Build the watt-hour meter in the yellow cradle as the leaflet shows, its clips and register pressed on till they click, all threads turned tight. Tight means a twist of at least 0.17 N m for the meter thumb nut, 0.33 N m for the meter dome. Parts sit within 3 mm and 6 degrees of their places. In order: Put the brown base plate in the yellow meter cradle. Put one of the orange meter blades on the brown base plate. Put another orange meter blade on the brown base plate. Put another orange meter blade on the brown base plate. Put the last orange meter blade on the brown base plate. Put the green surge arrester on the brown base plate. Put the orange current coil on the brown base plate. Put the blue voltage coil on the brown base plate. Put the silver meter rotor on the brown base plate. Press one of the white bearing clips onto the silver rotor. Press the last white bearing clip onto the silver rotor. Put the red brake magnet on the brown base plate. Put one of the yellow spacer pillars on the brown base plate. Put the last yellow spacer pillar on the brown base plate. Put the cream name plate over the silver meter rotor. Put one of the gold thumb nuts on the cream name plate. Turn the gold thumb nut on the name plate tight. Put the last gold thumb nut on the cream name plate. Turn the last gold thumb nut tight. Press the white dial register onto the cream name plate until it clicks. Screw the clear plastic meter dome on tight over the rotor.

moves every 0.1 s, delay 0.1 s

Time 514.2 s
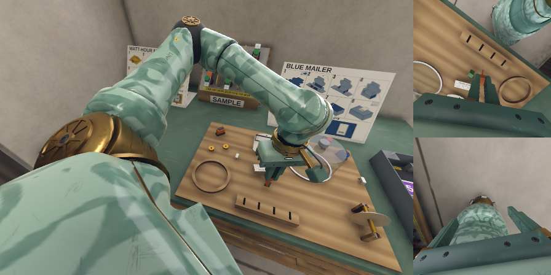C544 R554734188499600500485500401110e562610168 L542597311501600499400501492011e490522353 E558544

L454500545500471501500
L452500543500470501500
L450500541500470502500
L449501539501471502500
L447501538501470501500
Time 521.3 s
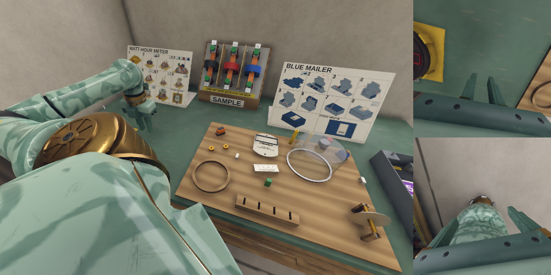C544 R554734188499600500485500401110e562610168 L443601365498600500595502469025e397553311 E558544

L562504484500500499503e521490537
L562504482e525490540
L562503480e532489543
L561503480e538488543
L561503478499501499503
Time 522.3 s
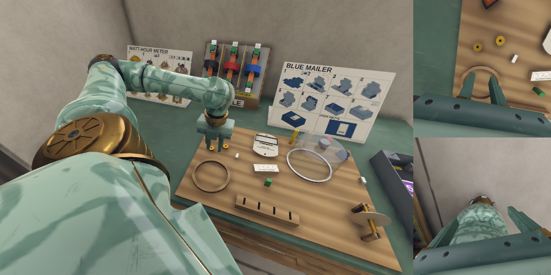C544 R554734188499600500485500401110e563610168 L506605344499600500595501468031e439539354 E558544

L557502472500500499503e568490510
L556503469e569493503
L555503468
L549505471
L539508477
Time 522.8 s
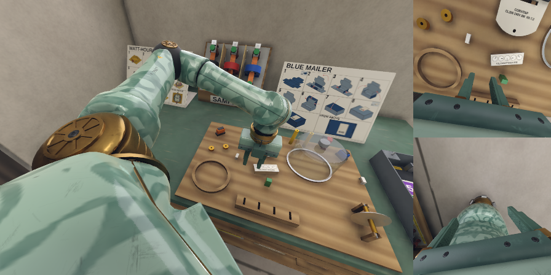C544 R553734188499600500485500401110e562610168 L540607326499600500595501468034e478534358 E558544

L525508485
L512508493
L505504498
hold
L500500500500500499500
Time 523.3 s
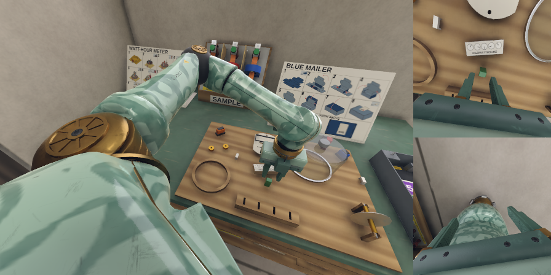C544 R554734188499600500485500401110e562610168 L552612318499600500595501468034e493536354 E558544

L500500500
hold
hold
L500503500500501500500
L500508501
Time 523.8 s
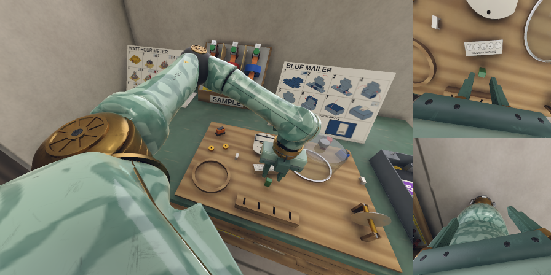C544 R554734188499600500485500401110e562610168 L552612318500600499595500468034e493536354 E558544

L500514501501502500500
L500517501501503500500
L500515500
L500510500500501499500
hold
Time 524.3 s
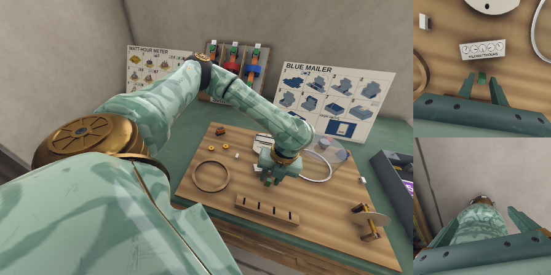C544 R553734188499600500485500401110e562610168 L552619319500600500594500465034e494540354 E558544

hold
hold
L500500500500500500466
hold
hold
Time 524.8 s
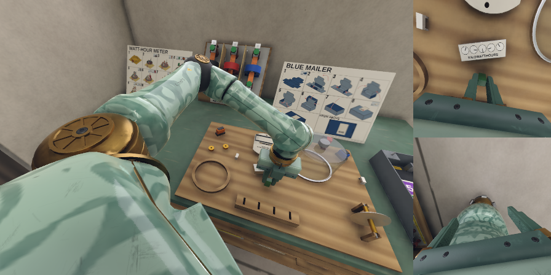C544 R554734188499600500485500401110e562610168 L552620319500600500593500464017e494541354 E558544

hold
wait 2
L500494500
L499488500
L494480503500502500500
L486473507500504501500
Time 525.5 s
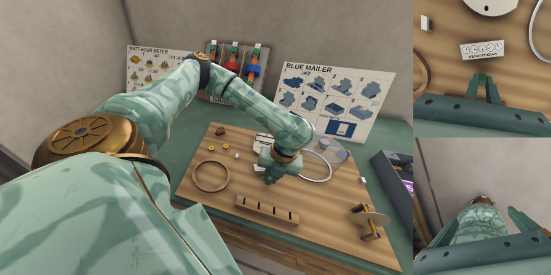C544 R553734188499600500485500401110e562610168 L552617319501600500593500464017e493539354 E558544

L474470515500506501500
L462471522500509500500
L452478527500512500500
L446486529501514501500
L444493530501514502500
